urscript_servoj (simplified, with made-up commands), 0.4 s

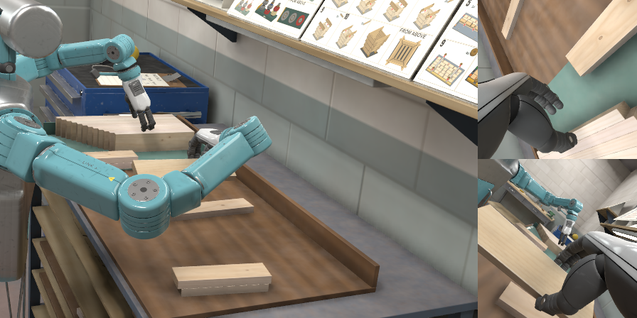R joints 82 54 -50 87 134 -82 -58, 502 -204 160, -7 46 -89, -4 89 46, 51, tips 15 12 125, 20 78 126, 4 78 125. L joints 106 63 -76 111 85 -84 -36, 530 314 123, 29 49 -82, -29 87 41, 44, tips 15 -18 125, 21 -76 125, 4 -78 125. Torso joints 203. Base. Camera -123 -1660 696, 43 85 -31, 90 -42 10
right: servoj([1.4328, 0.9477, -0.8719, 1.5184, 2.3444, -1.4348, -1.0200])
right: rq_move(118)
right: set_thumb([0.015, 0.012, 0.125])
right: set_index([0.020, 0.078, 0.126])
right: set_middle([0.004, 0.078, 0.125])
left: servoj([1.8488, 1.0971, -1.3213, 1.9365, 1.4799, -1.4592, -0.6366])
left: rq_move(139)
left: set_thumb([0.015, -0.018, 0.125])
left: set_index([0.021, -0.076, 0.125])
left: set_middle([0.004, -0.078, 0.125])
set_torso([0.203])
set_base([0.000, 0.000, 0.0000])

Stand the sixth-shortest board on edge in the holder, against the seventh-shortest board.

right: servoj([1.4285, 0.7450, -0.8810, 1.5237, 2.3662, -1.2697, -0.9861])
right: rq_move(158)
right: set_thumb([0.018, 0.052, 0.114])
right: set_index([0.020, 0.051, 0.119])
right: set_middle([0.004, 0.063, 0.121])
left: servoj([1.8188, 1.2524, -1.1955, 2.0577, 1.7016, -1.2744, -0.6017])
left: rq_move(150)
left: set_thumb([0.015, -0.020, 0.125])
left: set_index([0.021, -0.075, 0.125])
left: set_middle([0.004, -0.074, 0.125])
